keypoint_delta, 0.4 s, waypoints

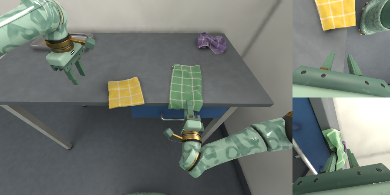R 171 453 307, 11 0 99, -1 -100 0, 34. L -249 340 361, 0 100 0, -19 0 -98, 40. Base. Head 0 52. Camera 1324, 0 79 62, 100 0 0

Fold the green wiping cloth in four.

R501499504499495501500504501 L500501501500499500500500500 E500500
